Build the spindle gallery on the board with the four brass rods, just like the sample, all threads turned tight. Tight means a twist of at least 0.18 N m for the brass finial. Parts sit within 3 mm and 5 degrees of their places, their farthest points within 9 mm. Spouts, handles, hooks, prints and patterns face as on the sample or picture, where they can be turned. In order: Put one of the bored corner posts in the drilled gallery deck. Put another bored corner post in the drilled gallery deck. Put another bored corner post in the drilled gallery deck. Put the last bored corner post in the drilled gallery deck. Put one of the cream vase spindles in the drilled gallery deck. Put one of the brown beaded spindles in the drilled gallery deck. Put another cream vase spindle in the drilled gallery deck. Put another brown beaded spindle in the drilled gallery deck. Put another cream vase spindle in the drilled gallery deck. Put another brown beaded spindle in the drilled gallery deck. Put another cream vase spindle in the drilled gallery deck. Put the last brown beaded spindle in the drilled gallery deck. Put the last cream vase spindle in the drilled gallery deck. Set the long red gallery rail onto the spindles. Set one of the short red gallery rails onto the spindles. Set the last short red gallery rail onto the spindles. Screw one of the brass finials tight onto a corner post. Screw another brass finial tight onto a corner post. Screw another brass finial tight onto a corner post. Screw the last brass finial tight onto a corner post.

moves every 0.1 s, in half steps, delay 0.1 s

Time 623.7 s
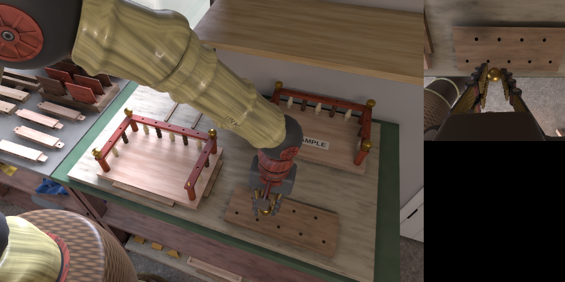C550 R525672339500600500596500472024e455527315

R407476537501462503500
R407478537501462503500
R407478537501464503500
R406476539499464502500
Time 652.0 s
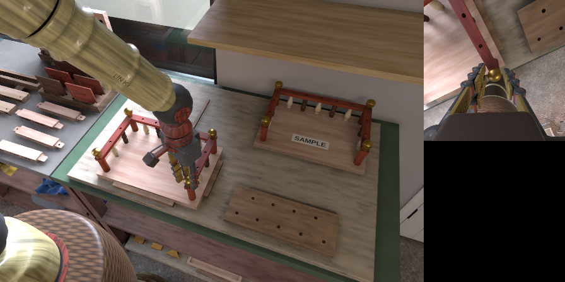C550 R478669358500600500576500435034e428516320

R498496499500392500500
R498496499501392498500
R497496497501390498500
R497496497498398499479
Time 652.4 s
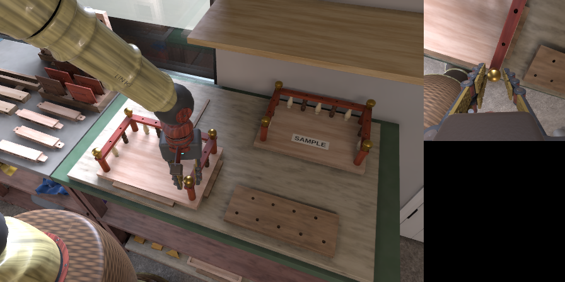C550 R478669358500600500600500510034e428516320

R498496499498434499500
R498498499500474500500
hold
hold
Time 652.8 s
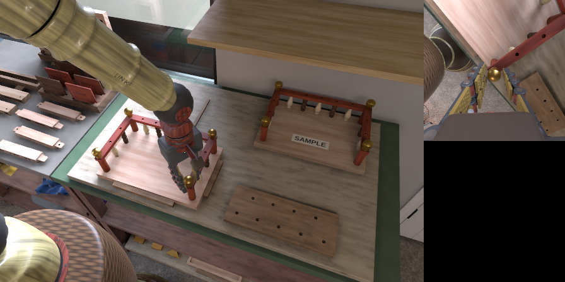C550 R478669358500600500582500557033e428516320

hold
hold
hold
hold
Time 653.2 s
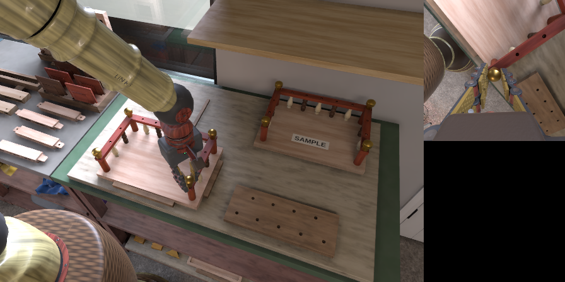C550 R478669358500600500582500557025e428516320

R498496499500542500500
R498496499500586500500
R498496499500602500500
R498496499500604500500
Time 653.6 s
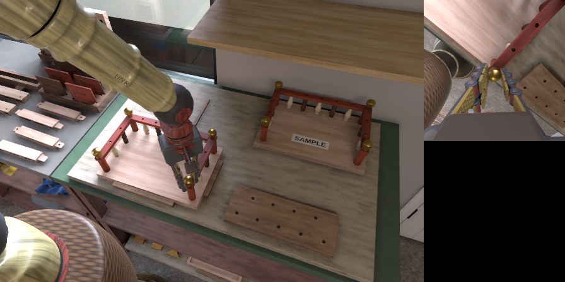C550 R478669358500600500592500538024e428516320

R498496499500604500500
R498496499500604500500
R498496499500604500500
R498496499500604500500
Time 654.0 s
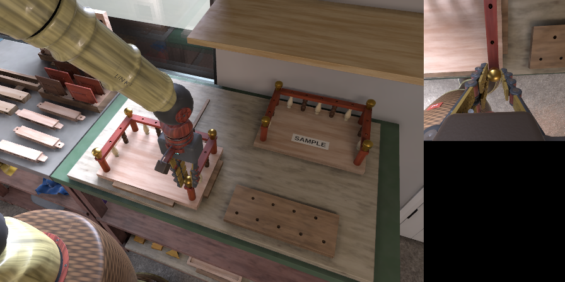C550 R478669358500600500589500454024e428516320

R498496499500604500500
R498496499500604500500
R498496499500604500500
R498496499500604500500
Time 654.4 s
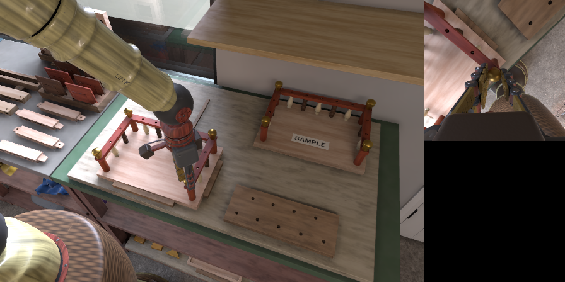C550 R478669358500600499540500408024e428516321

R498496499501604498500
R498496499501606498500
R498496499500606500500
R498494499502604501500
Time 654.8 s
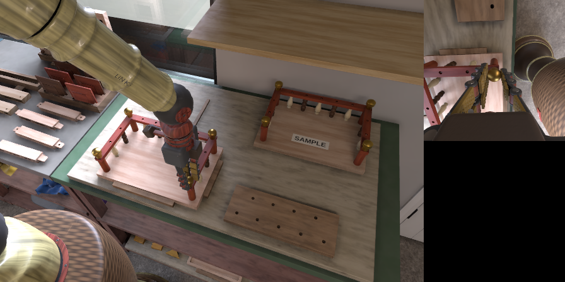C550 R478669358500600499455499411024e428516321

R498494499501604498500
R498494499500604500500
R498494499502604501500
R498494499501596498500
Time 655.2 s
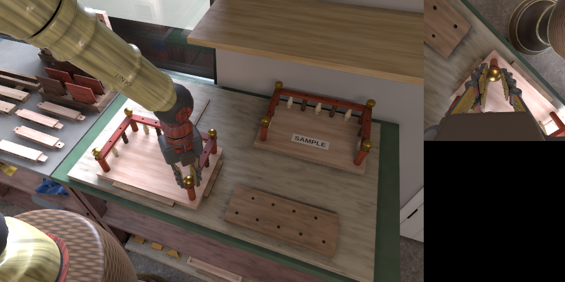C550 R478669358500600499405499468024e428516321

R498494499501562498500
hold
hold
hold
